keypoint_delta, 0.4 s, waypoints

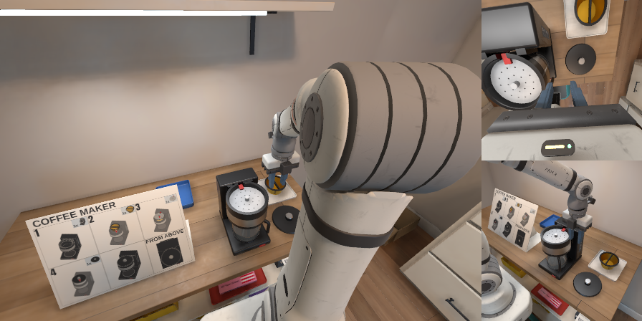R 127 466 468, 0 100 1, 95 -1 32, 34. Base. Camera 731, 0 62 79, 100 0 0

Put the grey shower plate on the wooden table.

R395502465499500496499501497 B500500500
